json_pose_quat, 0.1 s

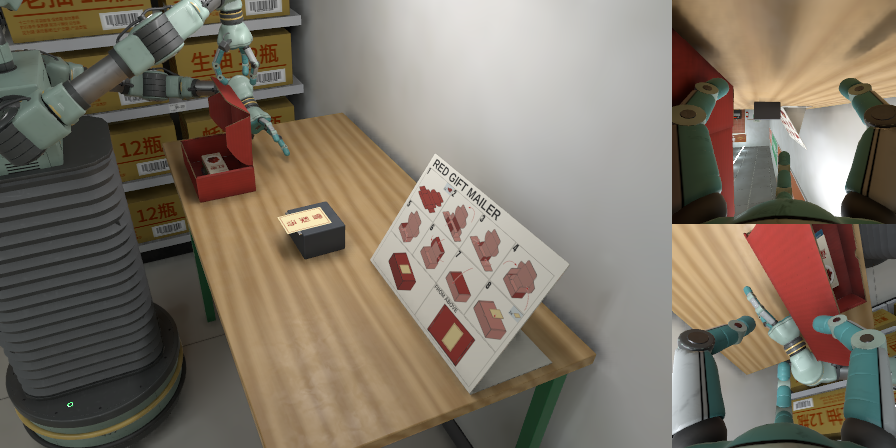R 593 -10 299, 5 0 -100, -49 87 -3, 74, tips 0 -44 146, 39 22 146, -39 23 146. L 657 -28 63, 14 -81 -57, 81 43 -41, 132, tips 0 74 146, 64 -37 147, -65 -37 146. Base. Camera 258 -1447 828, 33 75 -58, 92 -40 0
{"right": {"position": [0.593, -0.010, 0.299], "rotation": [0.026, -0.253, 0.967, -0.008], "gripper": 0.074, "thumb": [0.000, -0.044, 0.146], "index": [0.039, 0.022, 0.146], "middle": [-0.039, 0.023, 0.146]}, "left": {"position": [0.657, -0.028, 0.063], "rotation": [0.264, 0.377, 0.802, -0.380], "gripper": 0.132, "thumb": [0.000, 0.074, 0.146], "index": [0.064, -0.037, 0.147], "middle": [-0.065, -0.037, 0.146]}, "base": [0.000, 0.000, 0.000]}

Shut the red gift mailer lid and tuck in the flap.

{"right": {"position": [0.591, -0.012, 0.300], "thumb": [0.000, -0.045, 0.146], "index": [0.039, 0.023, 0.146], "middle": [-0.038, 0.022, 0.147]}, "left": {"position": [0.657, -0.029, 0.064], "thumb": [0.000, 0.073, 0.146]}}
